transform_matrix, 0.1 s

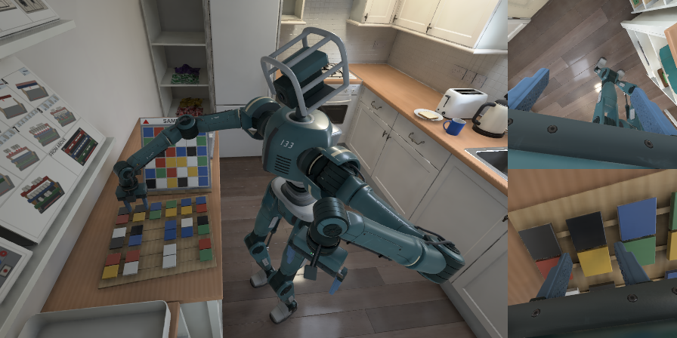R 616 -277 51, -1 0 -100, -96 29 1, 57. L 271 401 296, 0 0 -100, 34 -94 0, 110. Base. Camera 575 602 876, -41 -67 -62, -87 49 4
right matrix: -0.288 -0.958 -0.011 0.616 -0.958 0.288 -0.001 -0.277 0.004 0.010 -1.000 0.051; gripper: 0.057
left matrix: 0.939 0.343 -0.002 0.271 0.343 -0.939 0.004 0.401 -0.001 -0.004 -1.000 0.296; gripper: 0.110
base: 0.000 0.000 0.000

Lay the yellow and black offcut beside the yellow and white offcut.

right matrix: -0.285 -0.958 -0.010 0.618 -0.959 0.285 0.000 -0.277 0.003 0.010 -1.000 0.043
